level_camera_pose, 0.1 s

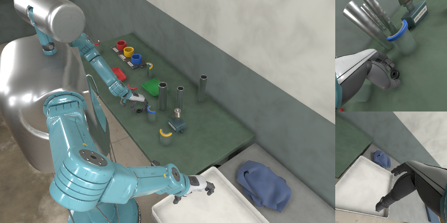R 100 840 423, 0 100 0, 94 0 35, 96, tips 15 -12 123, 21 106 124, 4 106 125. L -144 1110 1091, 0 100 0, -90 0 -44, 40, tips 15 -19 124, 24 -74 125, 6 -74 125. Base. Camera 1974, 1 72 70, 100 -2 0
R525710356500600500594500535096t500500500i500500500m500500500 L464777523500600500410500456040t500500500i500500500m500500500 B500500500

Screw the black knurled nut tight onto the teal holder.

L464778523500600500410500456031t500495500i500504500m500504500
